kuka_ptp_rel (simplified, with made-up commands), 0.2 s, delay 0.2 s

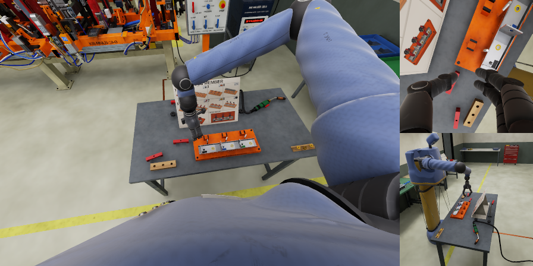R joints 93 22 -114 120 -72 -9 -13, 563 -37 141, -1 -5 -100, -94 -34 3, 36, tips 0 -30 177, 15 28 178, -15 28 179. Torso joints 862. Base. Head -8 58. Camera 126 -14 843, 52 -7 -85, -14 -99 0

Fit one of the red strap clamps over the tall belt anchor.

PTP_REL {A1 -2.70, A2 -1.85, A3 -0.33, A4 -3.15, A5 1.09, A6 -2.19, A7 4.00}
GRIP(36.3)
SET_torso({t1 2.5})
